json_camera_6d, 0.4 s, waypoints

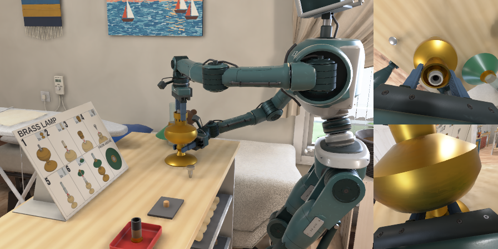R -29 98 1517, -68 36 -63, -72 -19 67, 38. L -25 -37 1483, 0 96 28, -30 -27 92, 57. Base. Camera 566, 0 -96 -27
{"right": {"position": [-0.029, 0.098, 1.517], "rotation": [-0.120, -0.913, -0.390, -0.719, -0.191, 0.668], "gripper": 0.038}, "left": {"position": [-0.025, -0.037, 1.483], "rotation": [-0.955, 0.080, -0.287, -0.298, -0.267, 0.916], "gripper": 0.057}, "base": [0.000, 0.000, 0.000]}

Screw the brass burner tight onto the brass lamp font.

{"right": {"position": [-0.028, 0.098, 1.517], "rotation": [-0.119, -0.915, -0.385, -0.716, -0.189, 0.672], "gripper": 0.028}, "left": {"position": [-0.024, -0.037, 1.483], "rotation": [-0.898, -0.127, 0.421, 0.440, -0.243, 0.865], "gripper": 0.050}, "base": [0.000, 0.000, 0.000]}
